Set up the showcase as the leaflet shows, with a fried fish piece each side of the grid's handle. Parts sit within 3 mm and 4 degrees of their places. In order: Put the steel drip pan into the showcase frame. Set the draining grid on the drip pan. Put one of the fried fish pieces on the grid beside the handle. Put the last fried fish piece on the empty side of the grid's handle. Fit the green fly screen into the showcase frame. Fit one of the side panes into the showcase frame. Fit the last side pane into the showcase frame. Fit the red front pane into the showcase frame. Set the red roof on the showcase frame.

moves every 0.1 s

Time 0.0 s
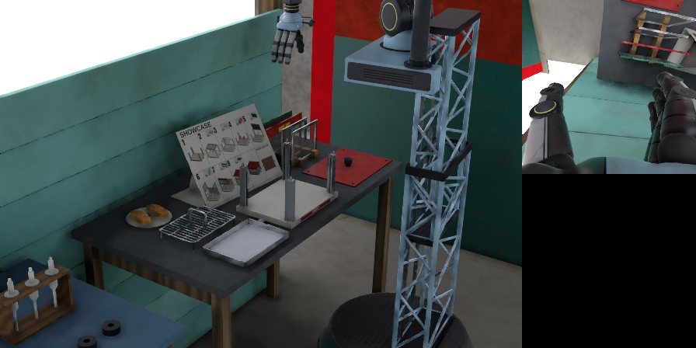C524 R531729999500600500452500412152t500408676i530590678m500590678r470590678e578577999

hold
Rt500498499i500503499m500503499r500503499
Rt500490494i500510495m500510495r500510495
Rt500480487i500520488m500520488r500520488
Rt500475482i500519488m500519488r500519488
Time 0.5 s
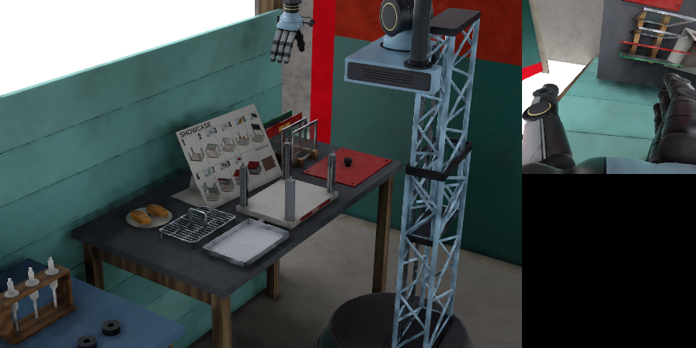C524 R531729999500600500452500412152t500396669i530603671m500603671r470603671e578577999

Rt500479483i500518487m500518487r500518487
Rt500487489i500512491m500512491r500512491
Rt500494494
hold
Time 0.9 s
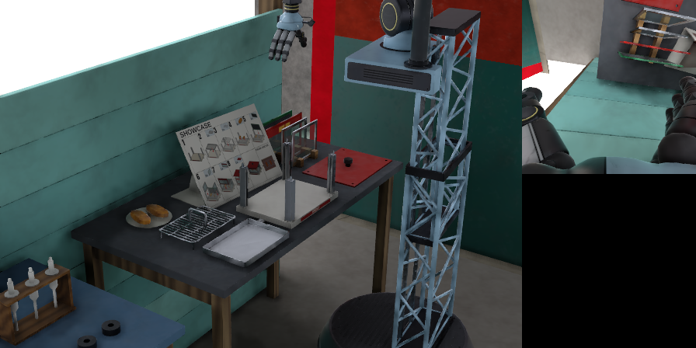C524 R531729999500600500452500412152t500381656i530617661m500617661r470617661e578577999

Rt500501501i500501499m500501499r500501499
R498501491t500505505i500496502m500496502r500496502
R496503478t500509508i500492505m500492505r500492505
R493505462t500511510i500489507m500489507r500489507
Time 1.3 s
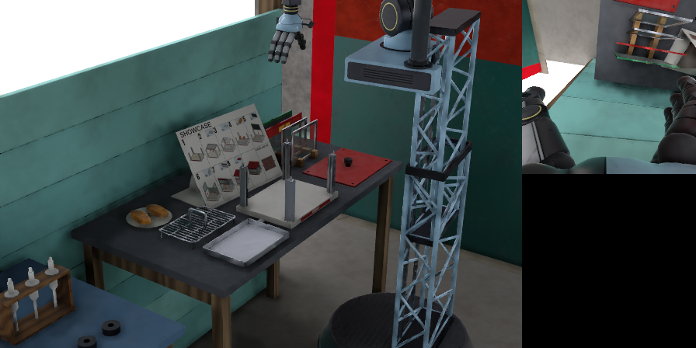C524 R530730999500600500452500412152t500386661i530613664m500613664r470613664e577575999

R491507448t500512510i500488508m500488508r500488508
R489509439500501500500t500507505i500493505m500493505r500493505
R489509437500503500500t500507505i500494504m500494504r500494504
R488509438500506500500t500505503i500501500m500501500r500501500
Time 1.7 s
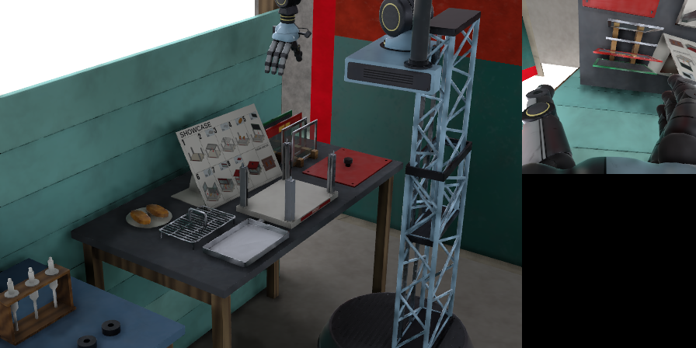C524 R525734999500600501449501414152t500395668i530603670m500603670r470603670e571569989

R486509438499510500500t500508504i500499500m500499500r500499500
R485509438499513499500t500502501i500499501m500499501r500499501
R485509438499515499500i500497502m500497502r500497502e469494465
R483509437500517500500
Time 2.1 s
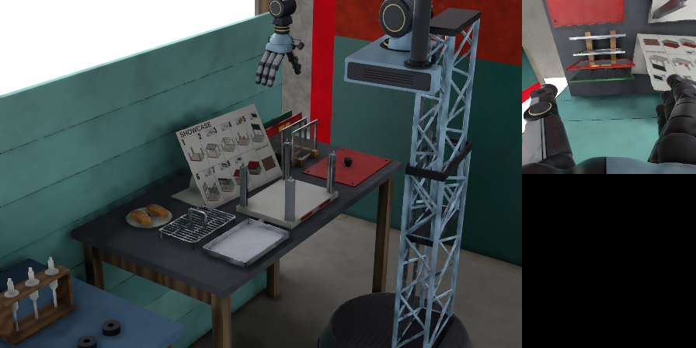C524 R519738999500600501432500426152t500398670i530602671m500602671r470602671e560565975

R483509438500518500500
R483509440499518500500i500499501m500499501r500499501
R483509442499518500500
R483509442500519500500
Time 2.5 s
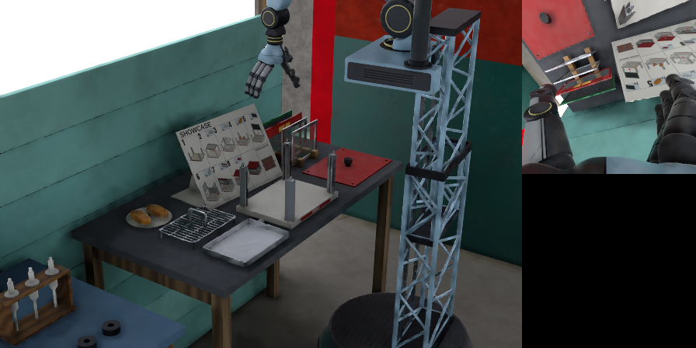C524 R512742982500600500414500448152t500398670i530601672m500601672r470601672e548565959

R483509441500519500500
R483510441500519500500
R484511442500520500500
R484511442500521500500
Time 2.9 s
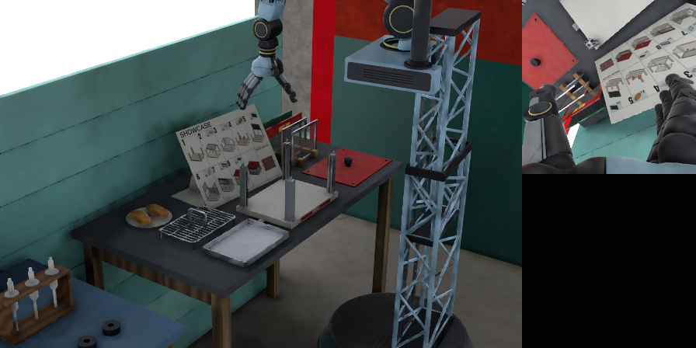C524 R505746956500600501403500477152t500398670i530601672m500601672r470601672e536567940

R484511440499520500500
R484512439499520500500e480510449
R484513440500521500500e481512446
R485514439500521500500e484513446
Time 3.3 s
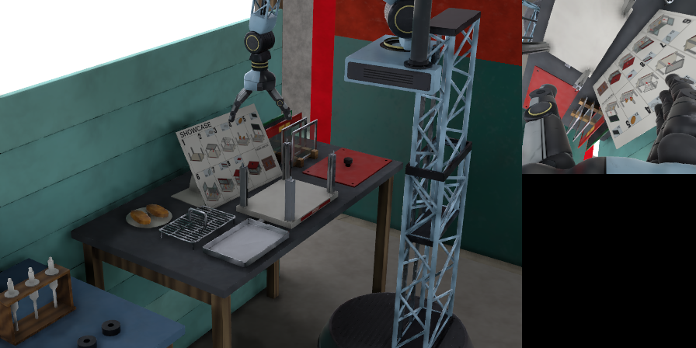C524 R499752930501600501400501509152t500398670i530601672m500601672r470601672e528571917

R485515438500519500500
R487516439500518500500
R488517440500518501500
R490519440500517501500
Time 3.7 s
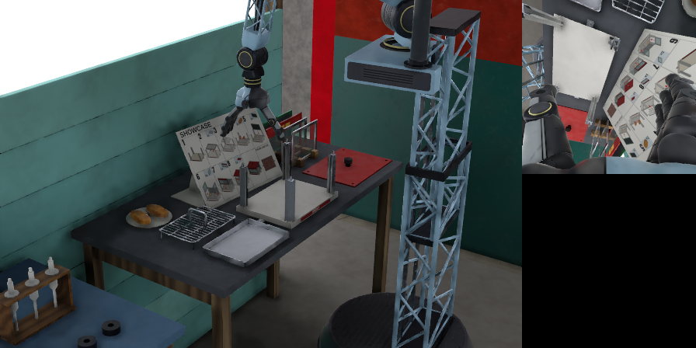C524 R494758907501600501406500533152t500398670i530601672m500601672r470601672e524578893

R491520440500516501500
R492522440500515500500
R493524440499513500500
R495526442499509501500
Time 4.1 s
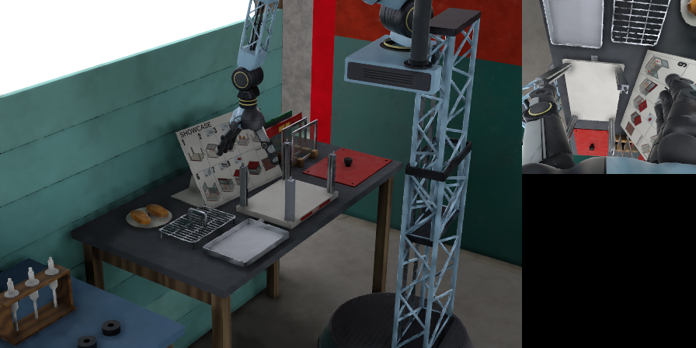C524 R490769878501600500417501556152t500398670i530601672m500601672r470601672e524588869

R496527444500504501500e505529453
R498530444e507532452
R499533444e506534457
R500536447e505537461
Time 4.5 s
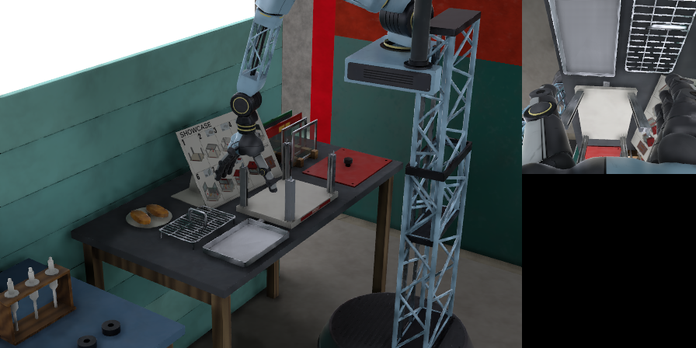C524 R490783854501600501418500557152t500398670i530601672m500601672r470601672e527602848

R500539451e505540464
R500542454e506543467
R500545457e505546471
R499545463e504544477
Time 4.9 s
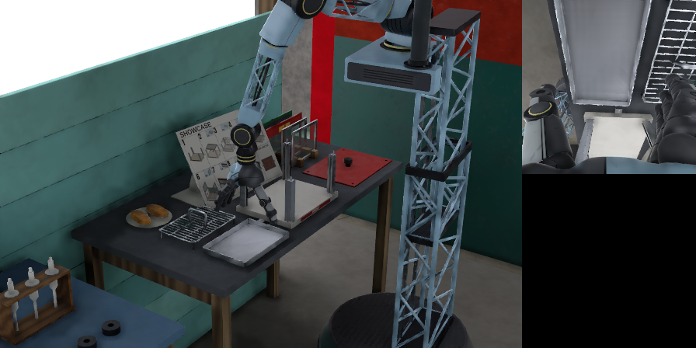C524 R490801834501600501418500557152t500398670i530601672m500601672r470601672e531622832

R498538472e503539483
R498527483
R499512492
hold
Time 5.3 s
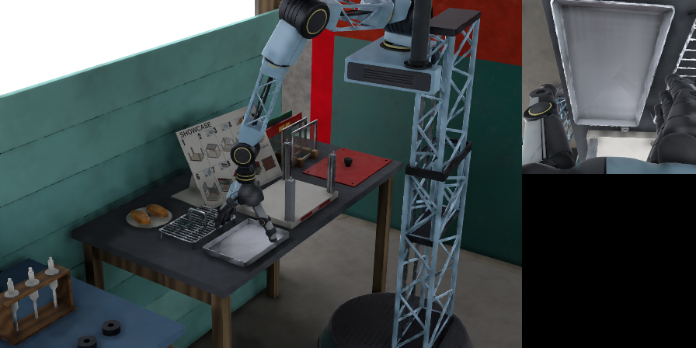C524 R489811827501600501418500557152t500398670i530601672m500601672r470601672e533635826

R500499501
hold
R500502501
R500507500
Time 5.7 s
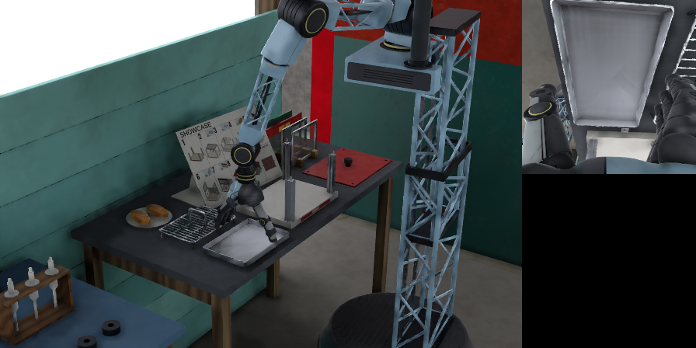C524 R489812827500600500418500557152t500398670i530601672m500601672r470601672e532634827

R500514500499501501500i500499500m500499500r500499500
R500519500
R499518501
R500513500
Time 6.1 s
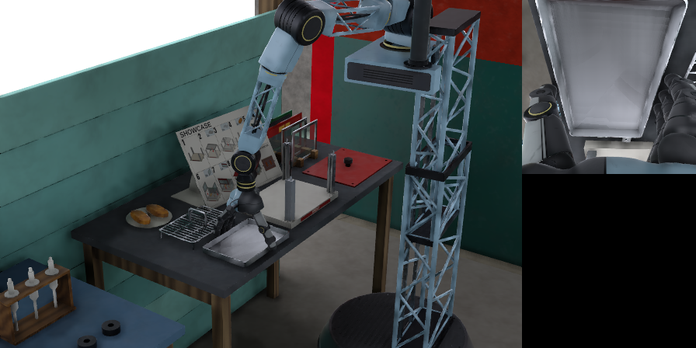C524 R489819827500600500418500558152t500398670i530600672m500600672r470600672e530640828

R501509500t500503501i500499501m500499501r500499501
R500504500t500505503i500495503m500495503r500495503
Rt500505503i500492505m500492505r500492505
R500500501t500502501i500499500m500499500r500499500
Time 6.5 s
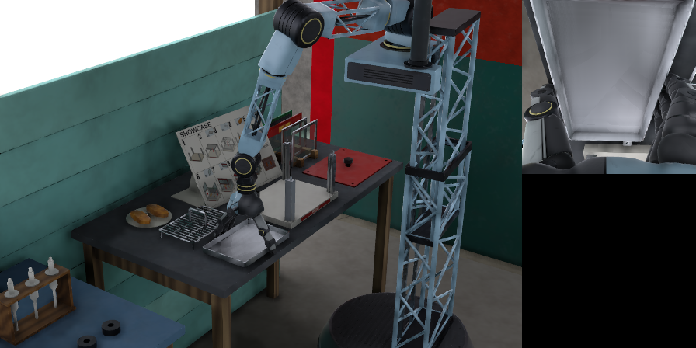C524 R489821827499600500418500558152t500399671i530597675m500597675r470597674e529642828

Rt500512505i500497501m500497501r500497501
Rt500522509i500493503m500492503r500492503
Rt500525509i500490504m500489504r500489504
Rt500523509i500488505m500488505r500488505
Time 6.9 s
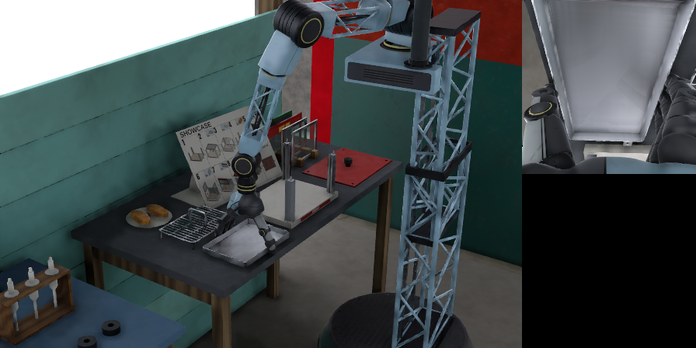C524 R489821827500600499418500558152t500402672i530597674m500597674r470597674e529642828

Rt500523509r500488505
R500497500r500488505
R500488500
R500474500501500500500
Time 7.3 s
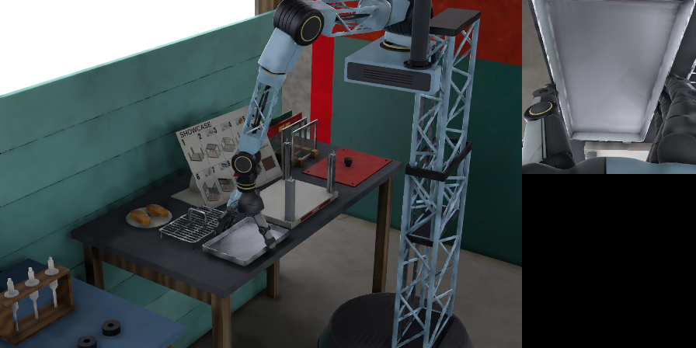C524 R489818827500600500418500558152t500402672i530597674m500597674r470597674e529641828

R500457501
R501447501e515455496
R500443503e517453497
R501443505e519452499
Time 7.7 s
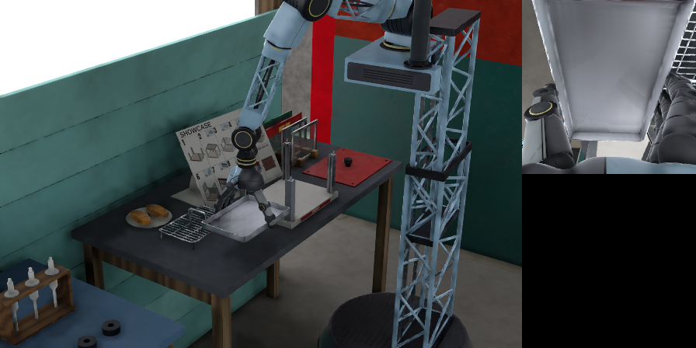C524 R489796828499600500418499558152t500402672i530597674m500597674r470597674e534622828

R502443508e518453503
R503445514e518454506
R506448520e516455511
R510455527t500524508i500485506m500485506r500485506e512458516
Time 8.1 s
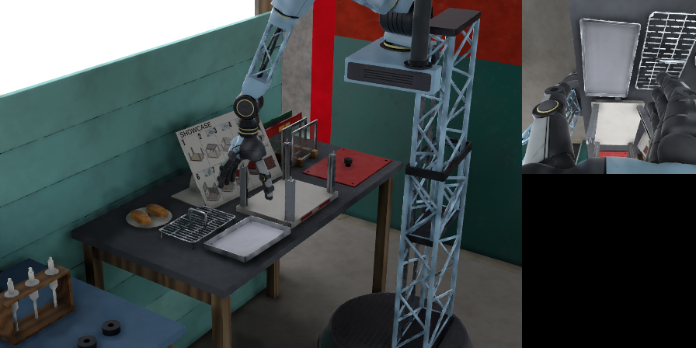C524 R491773835499600500418499558142t500421680i530587678m500587678r470586678e541601832

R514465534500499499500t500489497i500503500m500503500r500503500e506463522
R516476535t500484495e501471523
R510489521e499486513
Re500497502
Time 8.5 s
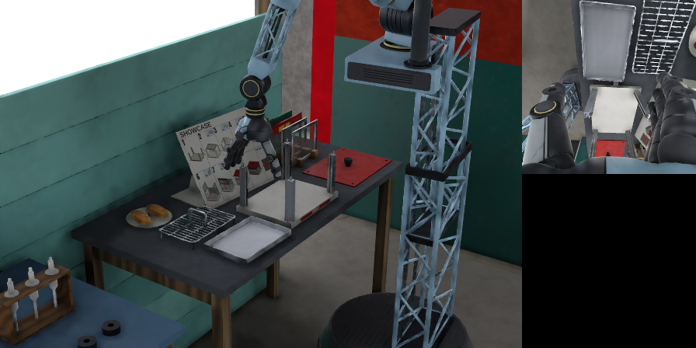C524 R496764846499600499418500557152t500411677i530589678m500590678r470589678e542589841

R500501499
hold
hold
R499510498t500498499i500502499m500501499r500502499
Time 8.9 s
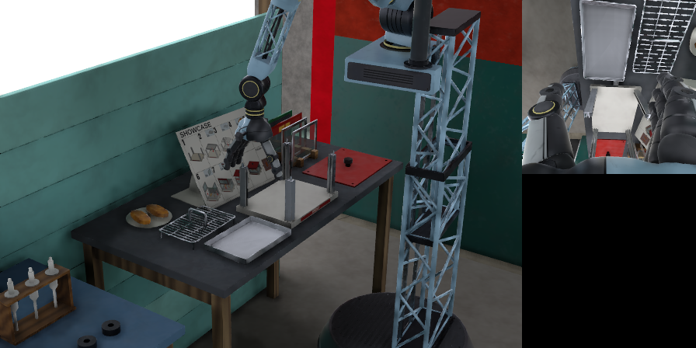C524 R496765846500600500418500557152t500408676i530590678m500590678r470590678e542589840

R498522494t500495497i500505497m500505497r500505497
R495538489500501500500t500492495i500508495m500508495r500508495
R494548487t500492496i500507496m500508496r500507496
R494555485500501500500
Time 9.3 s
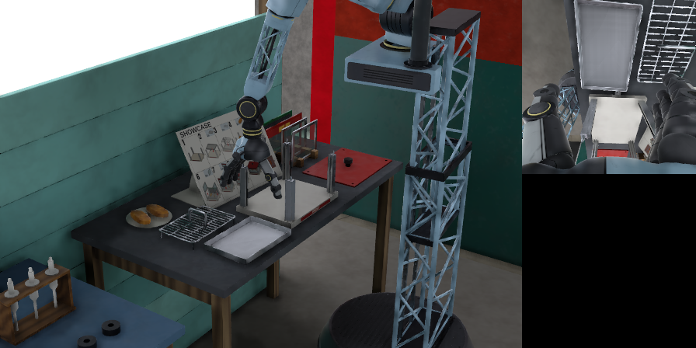C524 R494779841500600500418500558152t500402672i530597674m500597674r470597674e536602837

R493557483m500502499
R494557483500501501500e486553489
R494552485e490549490
R495540488499501501500e492539494
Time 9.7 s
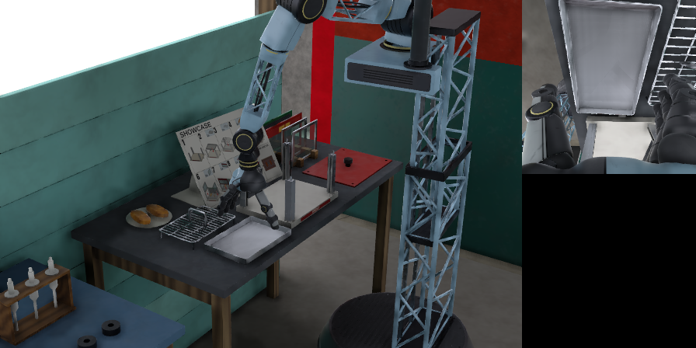C524 R491805834501600501419500559152t500398671i530598673m500599673r470598673e530625831

R496527492
R498514496
hold
hold
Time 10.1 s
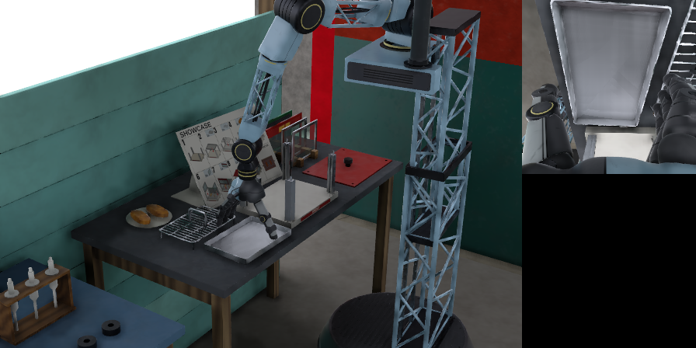C524 R490811832500600500419500559152t500398671i530598673m500599673r470598673e529632830

hold
R502504499
R503509498
R503512498
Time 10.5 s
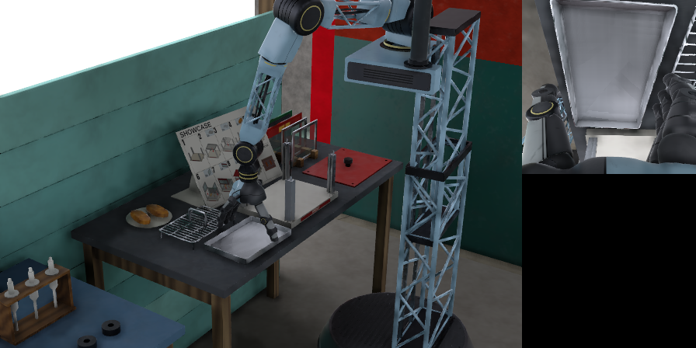C524 R491813832500600500419500559152t500398671i530598673m500599673r470598673e529634830

R502512498
R500510500
R497507502
R497507502
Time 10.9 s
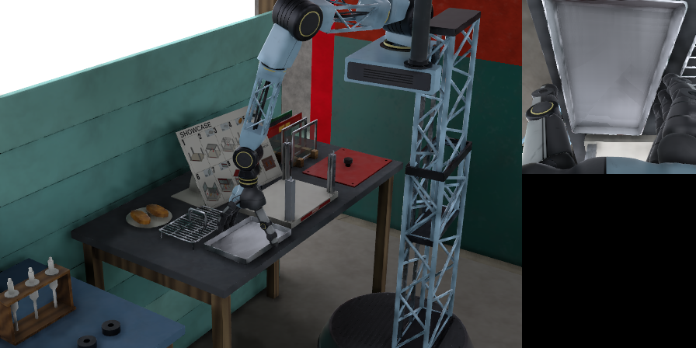C524 R491817832500600500419500559152t500398671i530598673m500599673r470598673e528638830

R499509502
R500509501
R500507501t500505503i500499501m500499501
R500504500t500509505i500495503m500496503r500496503
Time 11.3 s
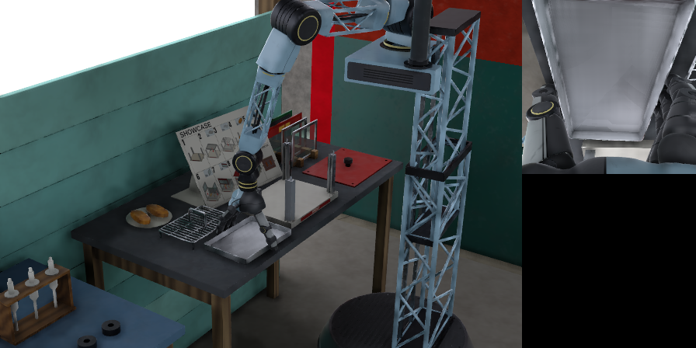C524 R491821832500600500419500559152t500399671i530599673m500599673r470599673e527641831

Rt500504502
R499501500t500507503i500497501m500497501r500499500
Rt500517507i500492503m500492503r500494502
R500501500t500528511i500487505m500488505r500489504
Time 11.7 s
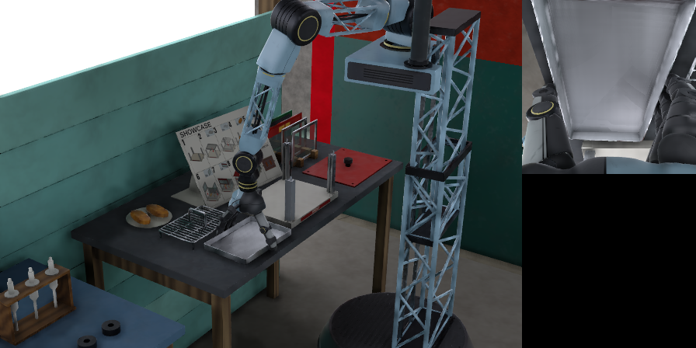C524 R491821832500600500419500559152t500401672i530598674m500598674r470598674e527641831

Rt500531511i500485506m500486505r500487505
hold
Ri500485506
R499499500m500486506
R500491500
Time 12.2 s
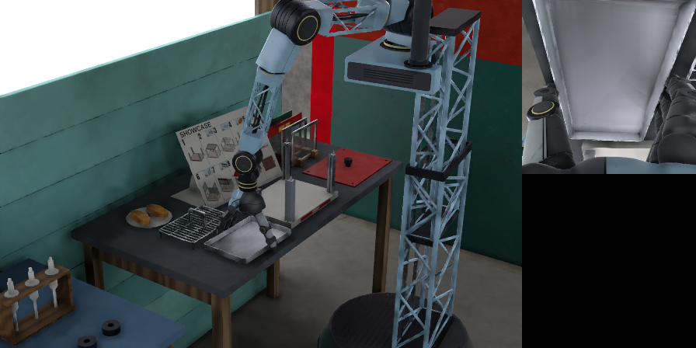C524 R491820832500600500419500559152t500402673i530598674m500598674r470597674e526641831

R500479500
R500461500500500501500
R500448501e516456494
R498443502e520451494
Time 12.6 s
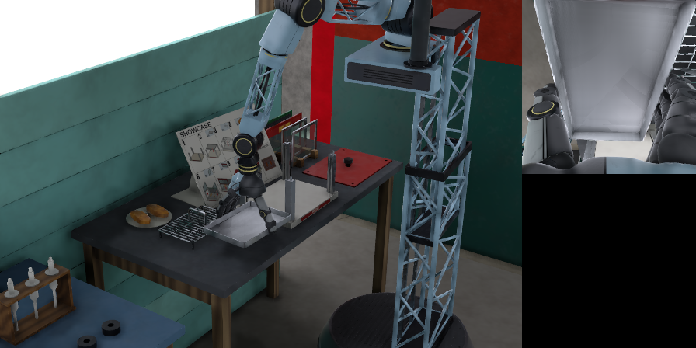C524 R490806832499600500419499559152t500402673i530598674m500598674r470597674e530628831

R497443503
R496442505
R495443509
R496447516501499499500
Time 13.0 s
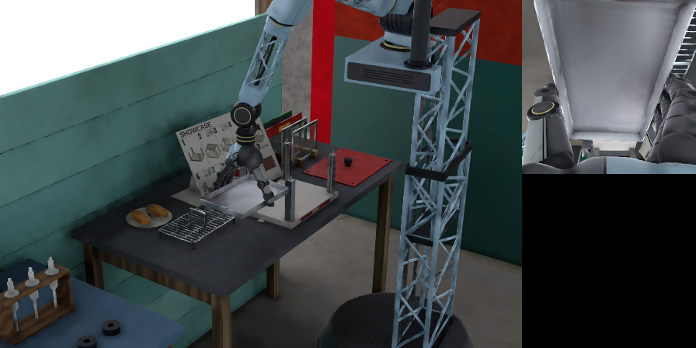C524 R488779835499600499419499559152t500402673i530598674m500598674r470597674e537607832

R499452522
R504462529e509467515
R511472536e503471521
R520482543e495473530
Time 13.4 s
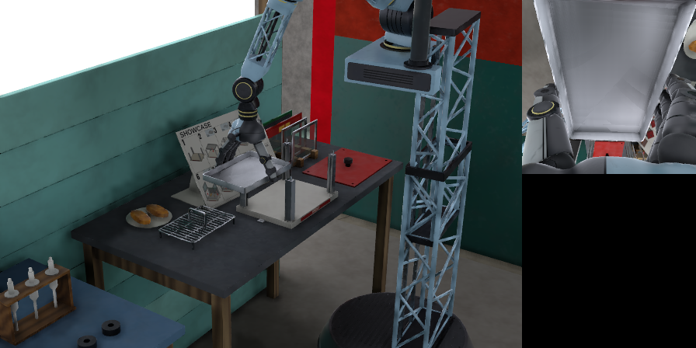C524 R491765848499600500419499558152t500402673i530598674m500598674r470597674e541592840

R526488547500499500500e490475537
R530493547t500528510i500484506m500485506r500487505e486478543
R531496545e484483545
R527499538
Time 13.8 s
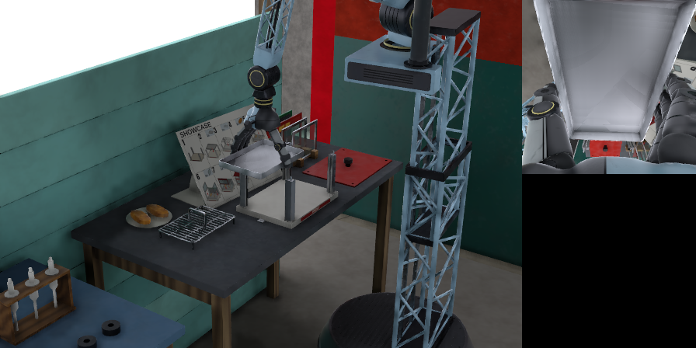C524 R503762868498600500418499558152t500402673i530597674m500598674r470597674e534582858

R522500531500500499500
R519501527
R519501526
R519502526500500499500
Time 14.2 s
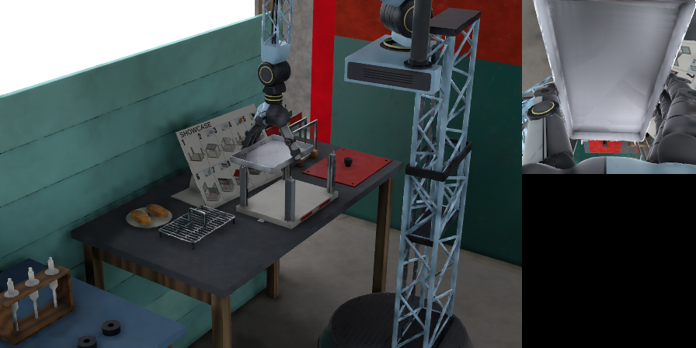C524 R511763879499600500418499557152t500402673i530597674m500598674r470597674e527579878

R517503527
R517503526
R518505529e488506548
R519507534e489509548
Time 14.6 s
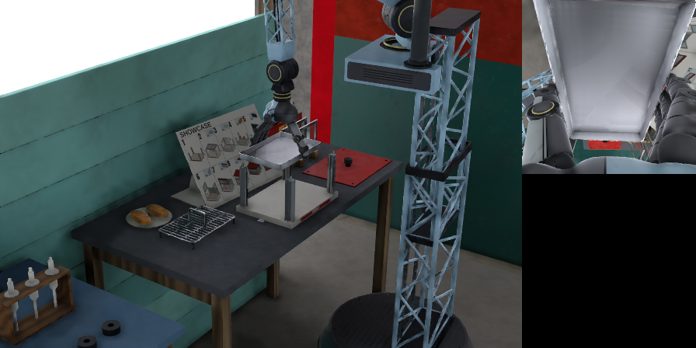C524 R519765892499600500418499557152t500402673i530597674m500598674r470597674e521580898

R519508535e491510547
R517508531e493511542
R512507524e494510534
R507503513e497505518
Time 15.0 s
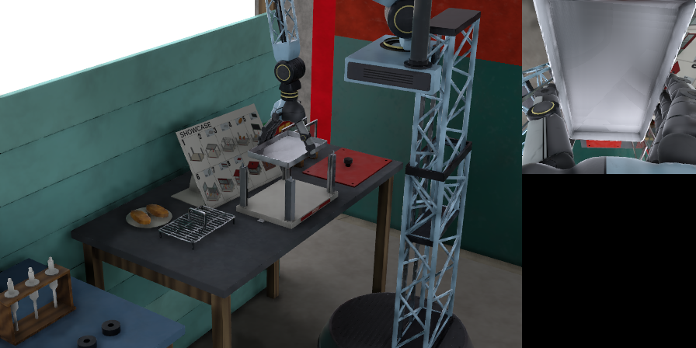C524 R525769904499600500418500558152t500402673i530597674m500598674r470597674e517585916

Re500502505
Rt500527510
R500499500
hold
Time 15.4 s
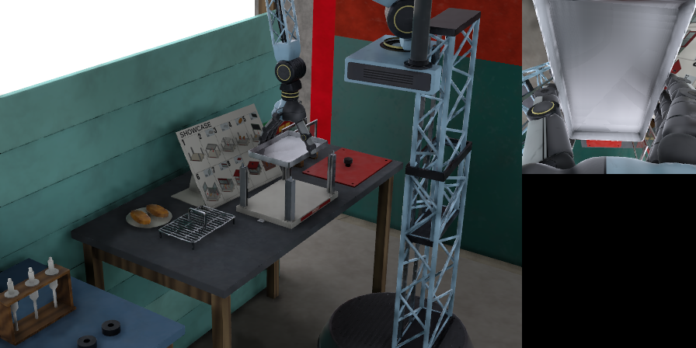C524 R525769904500600500418500558152t500402673i530597674m500598674r470597674e517585918

hold
hold
R500499501500499500500
hold
hold
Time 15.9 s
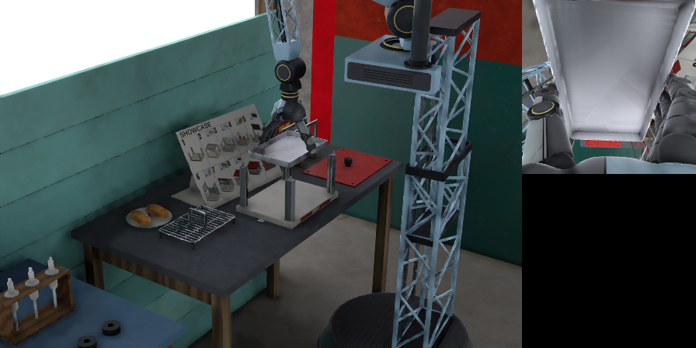C524 R525769904500600500418500557152t500402673i530597674m500598674r470597674e517585918

hold
R500507500
R501515501
R501526502
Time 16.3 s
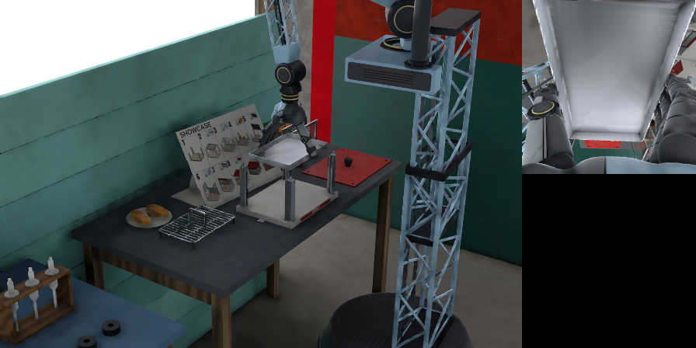C524 R525772904500600500418500557152t500402673i530597674m500597674r470597674e515589919

R501535501
R501543500499500500500
R500546500
R500548501
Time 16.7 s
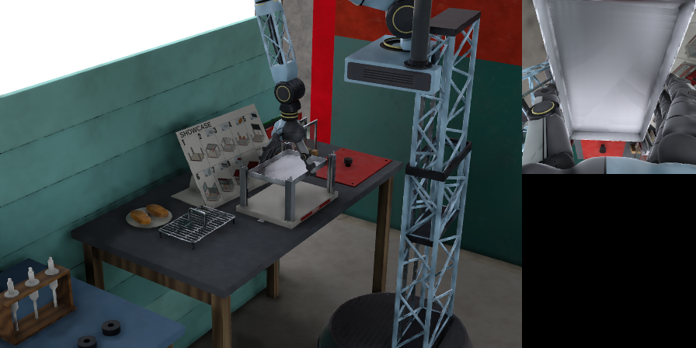C524 R525790905500600500418500557152t500402673i530597674m500597674r470597674e505609926

R500547500
R501544500
R501538500
R501526500t500526510i500483507r500487506
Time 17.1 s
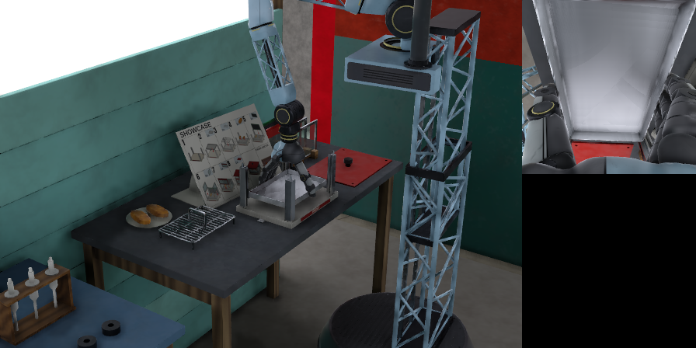C524 R525808905500600500418501557152t500402673i530597674m500597674r470597674e499630929

R501513500
R500504500
R500500500
hold
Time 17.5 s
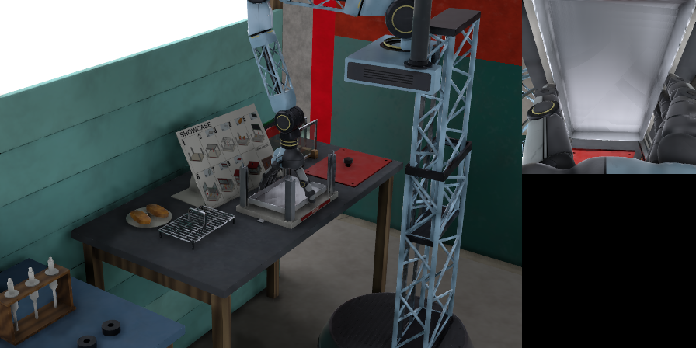C524 R525814905500600499418500557152t500401673i530597674m500597674r470597674e499634930

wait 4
R500499499
hold
hold
hold
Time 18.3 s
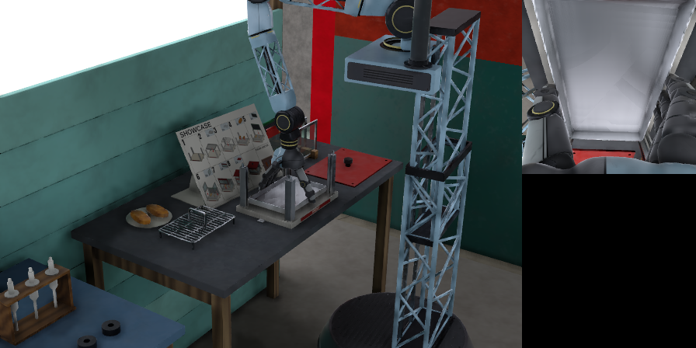C524 R525814904500600499418500557152t500401673i530597674m500597674r470597674e499634930

R501501501501500500500
R501503501
R500503500
R500503500t500520508i500488505m500490504r500491504
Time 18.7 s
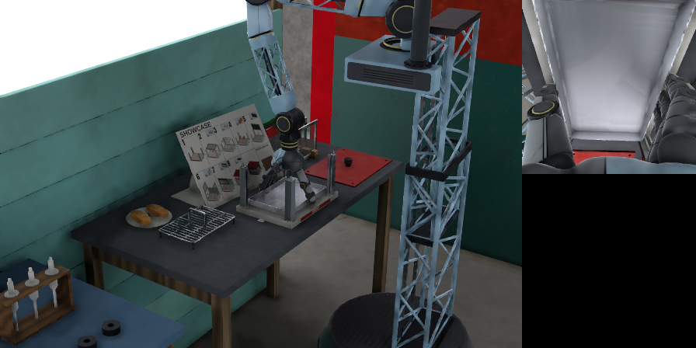C524 R525815905500600500418500557152t500401672i530597674m500597674r470597674e498636929

Rt500507503i500496501m500497501r500497501
Rt500499500i500501500m500501500r500501500
R500499500t500499500m500501500
Rt500499500i500501500m500501500r500501500
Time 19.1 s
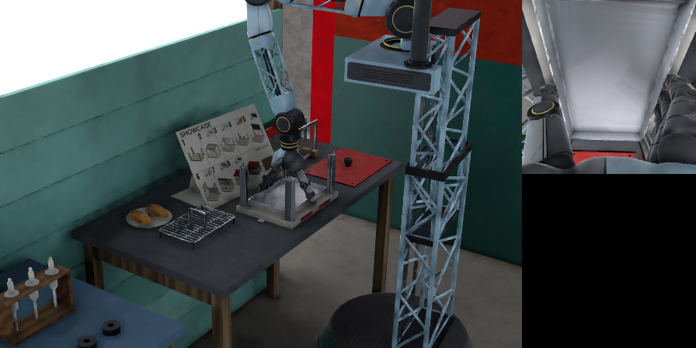C524 R525815905500600500418500557152t500398671i530599674m500599674r470599674e498636929

Rt500500499i500500499m500500499r500500499
Rt500498498i500503498m500502498r500502498
Rt500493494i500507494m500506495r500506495
Rt500491493i500508494m500508494r500508494
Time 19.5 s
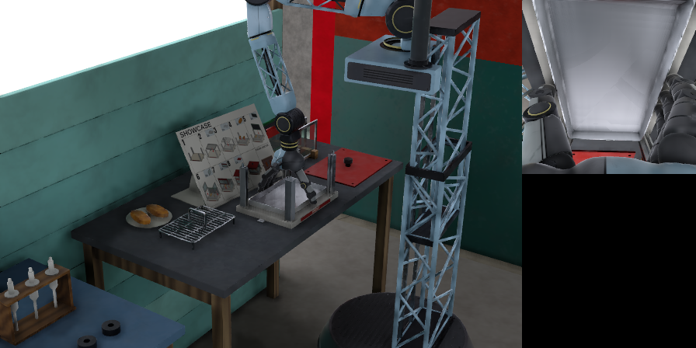C524 R525815905500600500418500557152t500395668i530602671m500602671r470602671e498636929

Rt500494496i500505496m500506496r500506496
hold
R500498500
R500493500t500501500
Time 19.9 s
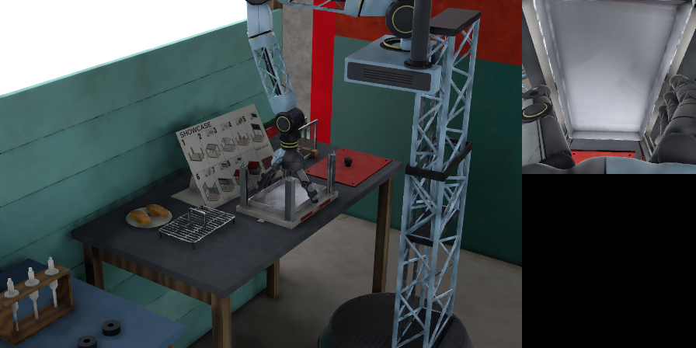C524 R525814905500600500418500557152t500391665i530606668m500607668r470607668e498635929

R500485500t500505503i500498501m500497502r500497502
R501476500t500508506i500495504m500493505r500493505
R500468500t500511508i500491507m500490507r500490507
R498462499t500512507i500490507m500489507r500488507
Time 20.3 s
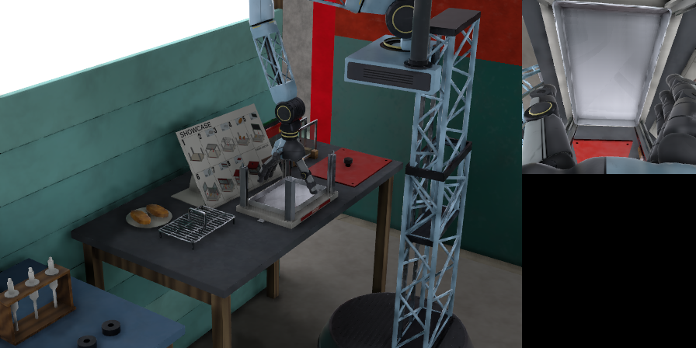C524 R525803905499600500418499557152t500398671i530601672m500599673r470599673e500625928

R496459498t500512506i500488507m500488506r500488506
R494458497t500512504i500488505m500488504r500488504
R491458496500499499500i500488503m500489502r500490502
R487460494500497499500t500505501i500490501m500491501r500491501
